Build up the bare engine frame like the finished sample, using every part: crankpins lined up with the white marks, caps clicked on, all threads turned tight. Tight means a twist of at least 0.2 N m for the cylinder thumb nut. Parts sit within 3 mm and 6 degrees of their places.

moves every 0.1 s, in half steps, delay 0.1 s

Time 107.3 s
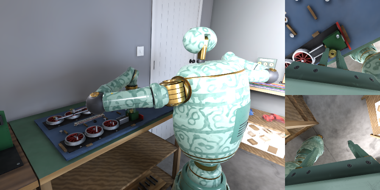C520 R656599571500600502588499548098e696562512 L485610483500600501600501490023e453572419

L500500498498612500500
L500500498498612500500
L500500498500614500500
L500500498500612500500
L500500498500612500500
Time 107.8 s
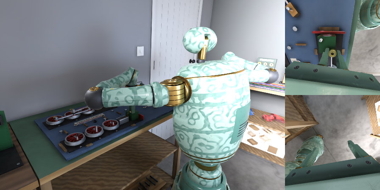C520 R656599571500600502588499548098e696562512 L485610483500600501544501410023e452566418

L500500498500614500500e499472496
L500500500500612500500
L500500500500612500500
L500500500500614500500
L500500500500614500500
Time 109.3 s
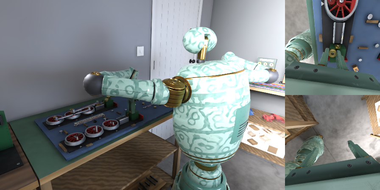C520 R656599571500600502588499548098e696562512 L485610483499600501454499589023e453550418

L502500500500614500500
L502500500500614498500
L502500500500614498500
L502500500500612500500
L501500498500612500500
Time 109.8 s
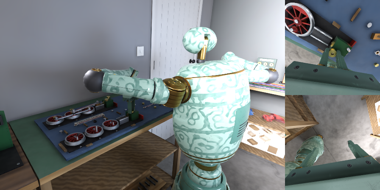C520 R656599571500600502588499548098e696562512 L485610483500600501554500584023e453546418

L501500498500612500500e505478503
L501500498500610500500
L501500498500576500500
L501500498500532500500
hold
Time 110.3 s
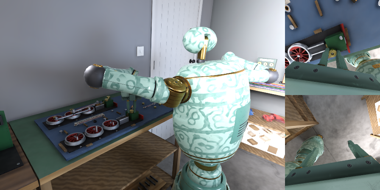C520 R656599571500600502588499548098e696562512 L485610483499600501599501515023e454542418

hold
L501500498500500500512
hold
hold
hold
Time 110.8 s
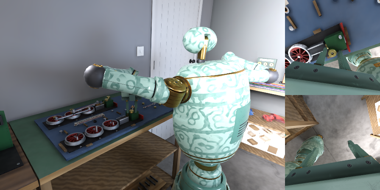C520 R656599571500600502588499548098e696562512 L485610483499600501599500514035e454542418

L498498500500482500500
L500498500500440500500
L500500500500402500500
L500500500500388500500
L500500500500386500500
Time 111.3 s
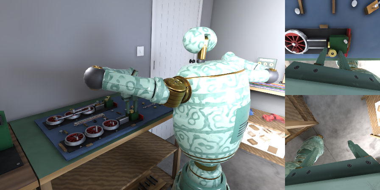C520 R656599571500600502588499548098e696562512 L485610483499600501580500560035e454544418

L500500500500388500500
L500500498500388500500
L500500498500388500500
L500498500500386500500
L502500500500388500500
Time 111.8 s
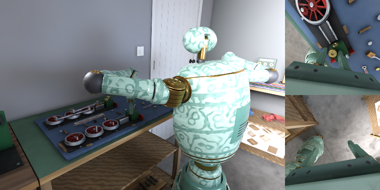C520 R656599571500600502588499548098e696562512 L485610483500600501490499599035e453548418

L502500500500388500500
L500500500500386500500e498512499
L500500500500388502500
L500500500500386502500
L500498500500388500500
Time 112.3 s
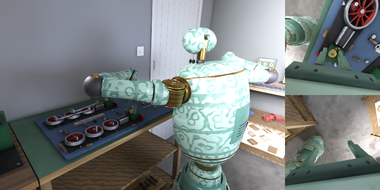C520 R656599571500600502588499548098e696562512 L485610483499600501409499542035e453552418

L500498498500386500500
L500500498500386500500
L502500500500388500500
L502500500500388500500
L500500500500388500500
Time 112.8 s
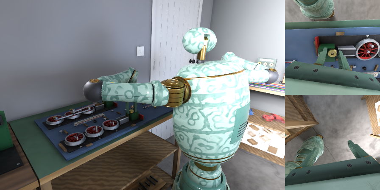C520 R656599571500600502588499548098e696562512 L485610483500600501418500442035e452557418

L500500500500388500500e500512500
L500500500500388500500
L502498500500388500500
L500500500500386500500
L500500500498388500500
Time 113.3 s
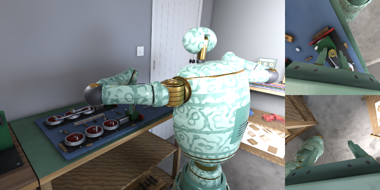C520 R656599571500600502588499548098e696562512 L485610483500600501508501400035e452562418

L500500500498388500500
L500498500500386500500
L500498500500386500500
L502500500500388500500
L502500500500388502500
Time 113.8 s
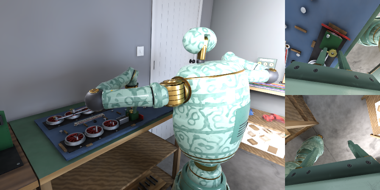C520 R656599571500600502588499548098e696562512 L485610483500600501590500456035e452568419

L500500500500404502500
L500500500500448500500
L500500498500484500500
L500500498500498500500
hold
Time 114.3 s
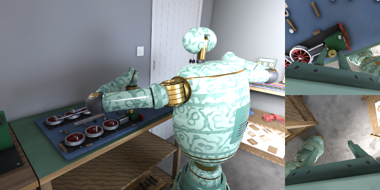C520 R656599571500600502588499548098e696562512 L485610483499600501600501510035e453572420

L500498500500500500465
hold
hold
hold
L500500500500518500500
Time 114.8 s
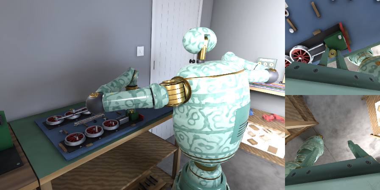C520 R656599571500600502588499548098e696562512 L485610483500600501600500510023e453572420

L500500500500560500500
L500500500500596500500
L500500500500612500500
L500500500500614500500
L500500500500612500500
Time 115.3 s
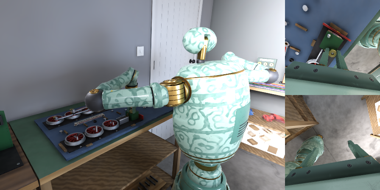C520 R656599571500600502588499548098e696562512 L485610483500600501582501443023e452568419

L500500500500612500500
L500500500500614500500
L500500500500614500500
L500500500500612500500e500474498
L500500500500612500500
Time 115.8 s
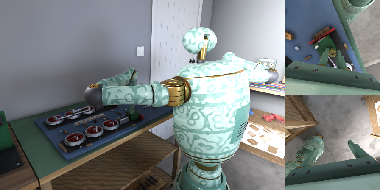C520 R656599571500600502588499548098e696562512 L485610483500600501493501400023e452563418

L500500500500612500500
L500500500500614500500
L500500500500614500500
L500500500500612500500
L500500500500614500500
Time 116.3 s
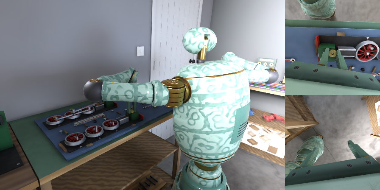C520 R656599571500600502588499548098e696562512 L485610483500600501411500455023e452557418

L500500500500614500500
L500500500500614500500
L500500500500612500500
L500500500500614500500e501478498
L500500500500612500500
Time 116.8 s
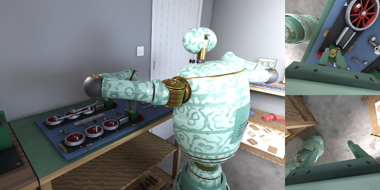C520 R656599571500600502588499548098e696562512 L485610483500600501416499555023e452553418

L500500500500614500500
L500500500500614500500
L500500500500614500500
L500500500500612500500
L500500500500612500500
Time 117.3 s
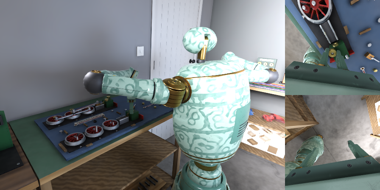C520 R656599571500600502588499548098e696562512 L485610483499600501505499600023e453548418

L500500500500614500500
L500500500500612500500
L500500500500612498500e501480498
L500500500500614498500
L500500500500596500500
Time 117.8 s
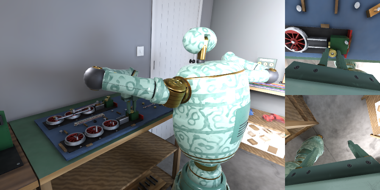C520 R656599571500600502588499548098e696562512 L485610483500600501588500547023e454544418

L500500500500552500500
L500500500500516500500
hold
hold
L500500500500500500512
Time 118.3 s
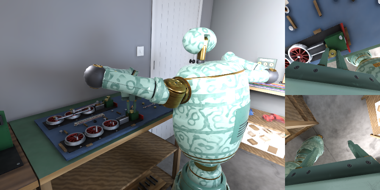C520 R656599571500600502588499548098e696562512 L485610483500600501599500515023e454542418

hold
hold
hold
L501498498500482500500
L501498498500440500500
L500500500500404500500
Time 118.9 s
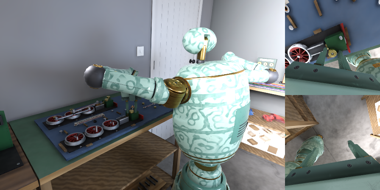C520 R656599571500600502588499548098e696562512 L485610483500600500598500519035e454543418

L500500500500390500500
L500500500500388500500
L500500500500388500500
L500500498500386500500
L500498500500388502500
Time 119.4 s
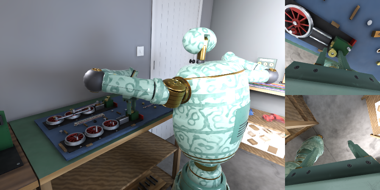C520 R656599571500600502588499548098e696562512 L485611483500600501540500592035e453547418

L502500500500386500500e500506502
L502500500500386500500
L500500498500388500500
L500500498500388500500
L500498500500386500500
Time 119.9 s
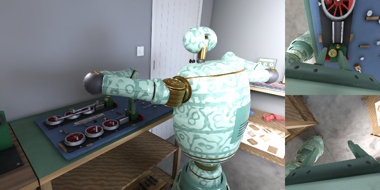C520 R656599571500600502588499548098e696562512 L485611483500600501442499582035e453550418

L500500500500386500500
L500500500500388502500
L500500500500388500500
L500500500500388500500
L500500500500386500500
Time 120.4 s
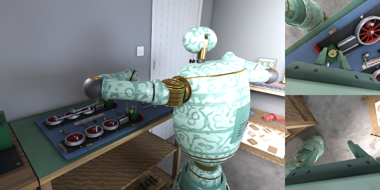C520 R656599571500600502588499548098e696562512 L485610483500600501400500491035e452555418

L502498500500388500500
L502498500500388500500
L500500500498388500500
L500500498498388500500
L500500498500388500500
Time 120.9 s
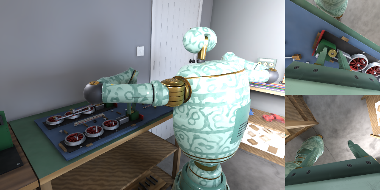C520 R656599571500600502588499548098e696562512 L485610483500600501457501410035e452560418

L502500500500388500500
L500500500500388500500e501514504
L500500500500388500500
L500498500500388500500
L502500500500388500500
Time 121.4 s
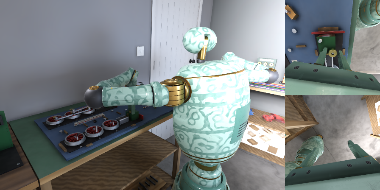C520 R656599571500600502588499548098e696562512 L485611483500600501556501417035e452565418

L500500500498386500500
L500500500498386500500
L500500500500404500500
L501500498500448500500
L501498498500482500500
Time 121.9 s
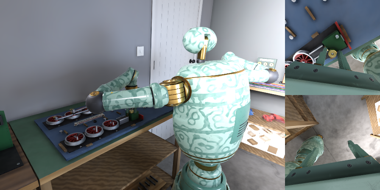C520 R656599571500600502588499548098e696562512 L485611483500600501600500502035e453571419

L500498500
hold
L500500500500502500465
hold
hold
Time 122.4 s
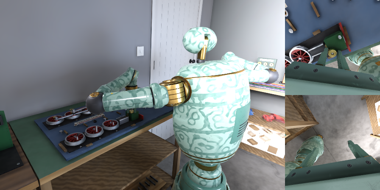C520 R656599571500600502588499548098e696562512 L485610483500600501600500509023e453572419

hold
L500500500500516500500
L500500500500560500500
L500500500500596500500
L500500498500612500500
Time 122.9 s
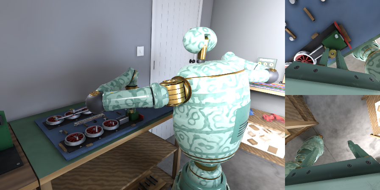C520 R656599571500600502588499548098e696562512 L485610483500600501598500481023e453570419

L500500498500612500500
L500500498500612500500
L500500500500614500500
L500500500500612500500
L500500500500614500500
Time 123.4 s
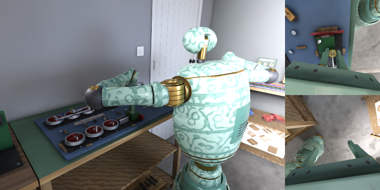C520 R656599571500600502588499548098e696562512 L485611483500600501534501406023e452564418

L500500500500614500500
L500500500500614500500
L500500500500612500500
L500500500500612500500e502474500
L500500500500614500500
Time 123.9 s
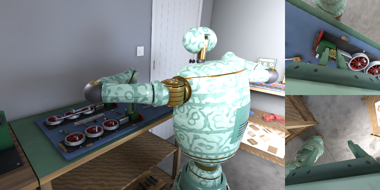C520 R656599571500600502588499548098e696562512 L485611483499600501436500423023e452559418

L500500500500614500500
L500500500500614500500
L500500500500614500500
L500500500500612500500
L500500500500612500500
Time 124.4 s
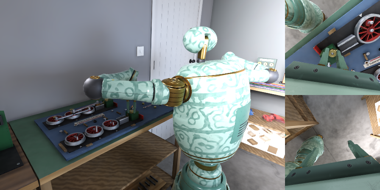C520 R656599571500600502588499548098e696562512 L485611483499600501401499516023e453554418

L500500500500614500500
L500500500500614500500
L502500500500614500500
L502500500500612500500
L502500500500612500500
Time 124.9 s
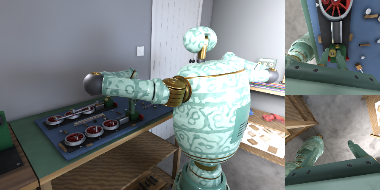C520 R656599571500600502588499548098e696562512 L485611483500600501464499593023e453550418

L502500500500614500500
L502500500500614500500e502480501
L502500500500614500500
L501500498500614500500
L501500498500612500500
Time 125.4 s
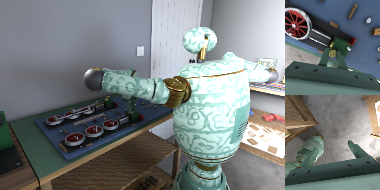C520 R656599571500600502588499548098e696562512 L485611483500600501562499578023e454546418

L501500498500612500500
L501500498500596500500
L501500498500554500500
L501500498500518500500
hold
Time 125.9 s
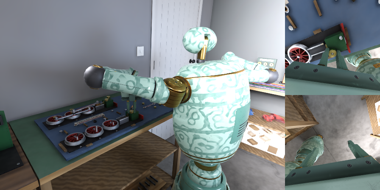C520 R656599571500600502588499548098e696562512 L485611483500600501599500514023e454543418

hold
L500500498500498500512
hold
hold
hold
L500498500500484500500
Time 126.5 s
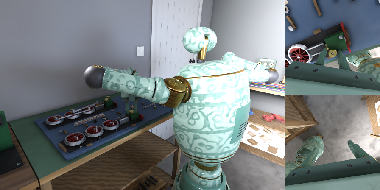C520 R656599571500600502588499548098e696562512 L485611483500600501599500514035e454543418

L502498500500444500500
L502500500500410500500
L500500500500396500500e498510499
L500500500500394500500
L500500500500394500500
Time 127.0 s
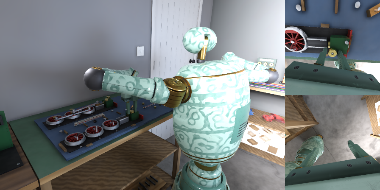C520 R656599571500600502588499548098e696562512 L485611483500600501577500564035e454545418

L500500500500394500500
L500498498500394500500
L500500500500394500500
L502500500500392500500
L502500500500392500500e500506502
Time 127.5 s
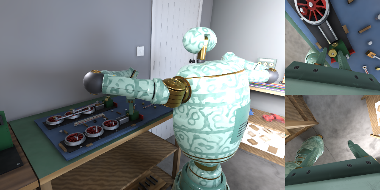C520 R656599571500600502588499548098e696562512 L485611483500600501491499600035e453549418

L500500498500394500500
L500498500500412500500
L500500500500450500500
hold
hold
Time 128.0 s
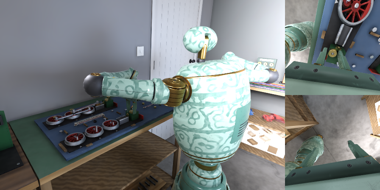C520 R656599571500600502588499548098e696562512 L485611483500600501422499563035e453551418

hold
L500498498500500500465
hold
L500500500
hold
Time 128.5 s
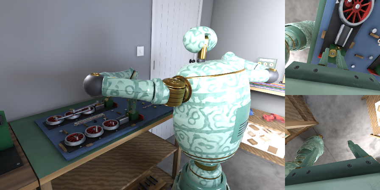C520 R656599571500600502588499548098e696562512 L485611483500600501422499562023e453551418

L500500500500516500500
L500500500500556500500
L500500500500590500500
L500500500500606500500
L500500500500484500500
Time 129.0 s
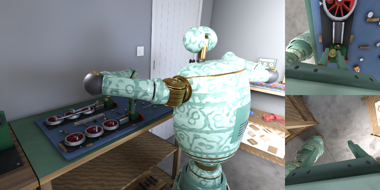C520 R656599571500600502588499548098e696562512 L485611483500600501456499590023e453550418

hold
L500500500500468500500
hold
hold
L500500500500508500500
L500500500500518500500
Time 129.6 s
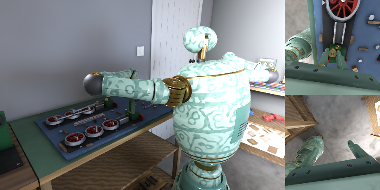C520 R656599571500600502588499548098e696562512 L485611483500600501443499582023e453550418

L500500500500518500500
hold
hold
L500498500500504500511
hold
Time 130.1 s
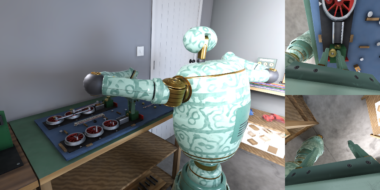C520 R656599571500600502588499548098e696562512 L485611483500600501449499586023e453550418

hold
hold
hold
hold
L500484500
L500468500500500500504
